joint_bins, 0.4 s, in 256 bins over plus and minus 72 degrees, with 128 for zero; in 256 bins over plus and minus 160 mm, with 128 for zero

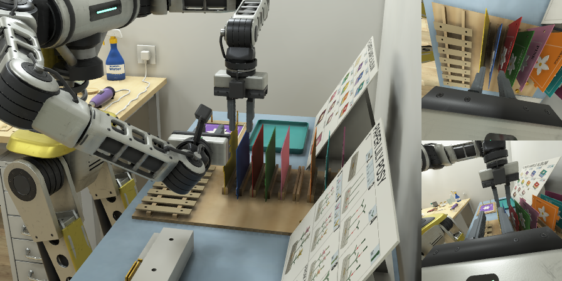R joints 77 47 -114 90 11 61 -129, 391 -63 185, -20 98 0, 98 20 0, 28. L joints 89 28 -97 105 -93 83 -3, 402 70 152, 0 1 -100, 99 15 0, 28. Torso joints 458. Base. Camera 853 -1041 585, -40 84 -36, 91 42 -1

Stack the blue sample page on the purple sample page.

128 128 128 128 128 128 128 66 128 124 129 124 129 128 131 65 128 128 128 128
